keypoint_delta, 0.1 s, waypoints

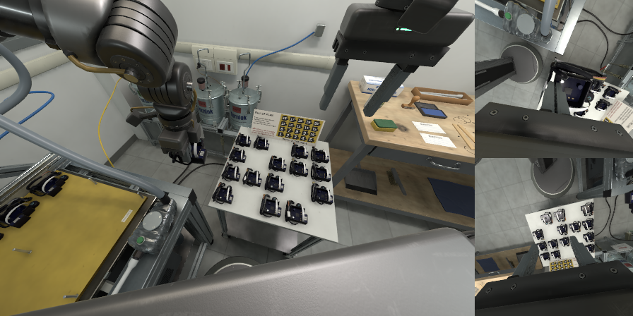R 188 154 240, 0 100 0, -96 0 26, 62. L -140 344 280, -8 100 1, 12 0 99, 2. Base. Head -9 51. Camera 1463, 0 78 63, 100 0 0

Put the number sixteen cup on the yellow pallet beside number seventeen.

R500500499501500500501500501 L501500499498499496500499505 B500500627 E495498
